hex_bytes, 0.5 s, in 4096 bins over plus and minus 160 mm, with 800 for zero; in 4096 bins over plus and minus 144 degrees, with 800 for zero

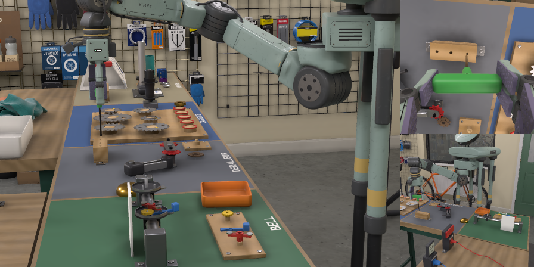R -263 298 1684, 0 100 -2, -21 2 98, 73. Base. Camera 452, 0 23 97, 100 1 0

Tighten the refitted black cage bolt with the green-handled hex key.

5C86A17147FB800515780800800800
